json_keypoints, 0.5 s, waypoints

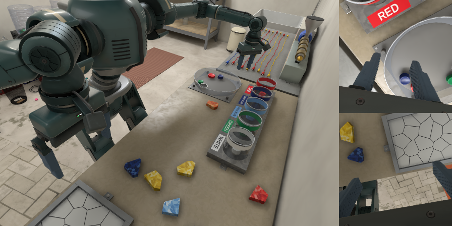R 305 -373 256, 0 0 -100, 1 -100 0, 110. L 418 504 129, 0 0 -100, -66 -75 0, 46. Base. Camera 571 -520 585, -37 68 -64, 85 53 7
{"right": {"points": [304.9, -373.3, 376.4, 304.2, -308.3, 256.5, 305.4, -438.3, 256.4]}, "left": {"points": [417.5, 503.8, 248.6, 395.9, 479.1, 128.4, 439.7, 529.1, 128.7]}, "base": [0.0, 0.0, 0.000]}

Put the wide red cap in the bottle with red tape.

{"right": {"points": [305.0, -373.2, 376.5, 304.4, -308.2, 256.5, 305.6, -438.2, 256.5]}, "left": {"points": [261.0, 513.4, 173.4, 244.2, 484.3, 53.5, 278.2, 541.3, 53.3]}, "base": [0.1, -0.2, 0.000]}
